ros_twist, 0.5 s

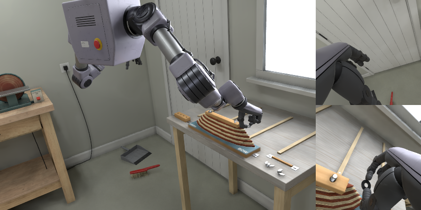R 294 -491 100, -1 -1 -100, 88 -48 0, 8, tips 15 29 109, 22 59 110, 5 45 65, -12 42 57, -28 39 52. L 459 353 294, 1 0 -100, -100 1 -1, 96, tips 15 12 123, 26 -105 124, 5 -106 125, -16 -106 122, -39 -100 104. Base. Camera -726 -909 661, 68 63 -36, 64 -76 -13

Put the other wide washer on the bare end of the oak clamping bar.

right_twist: {linear: {x: 0.006, y: 0.108, z: 0.041}, angular: {x: 0.00, y: 0.01, z: -0.19}}
right_gripper: {position: 0.000}
right_thumb: {thumb_x: 0.000, thumb_y: 0.000, thumb_z: 0.000}
right_index: {index_x: 0.000, index_y: 0.000, index_z: 0.000}
right_middle: {middle_x: 0.000, middle_y: 0.000, middle_z: 0.000}
right_ring: {ring_x: 0.000, ring_y: 0.000, ring_z: 0.000}
right_little: {little_x: 0.000, little_y: 0.000, little_z: 0.000}
left_twist: {linear: {x: 0.000, y: 0.000, z: 0.000}, angular: {x: 0.00, y: 0.00, z: 0.00}}
left_gripper: {position: 0.096}
left_thumb: {thumb_x: 0.000, thumb_y: 0.000, thumb_z: 0.000}
left_index: {index_x: 0.000, index_y: 0.000, index_z: 0.000}
left_middle: {middle_x: 0.000, middle_y: 0.000, middle_z: 0.000}
left_ring: {ring_x: 0.000, ring_y: 0.000, ring_z: 0.000}
left_little: {little_x: 0.000, little_y: 0.000, little_z: 0.000}
cmd_vel: {linear: {x: 0.000, y: 0.000}, angular: {z: 0.000}}
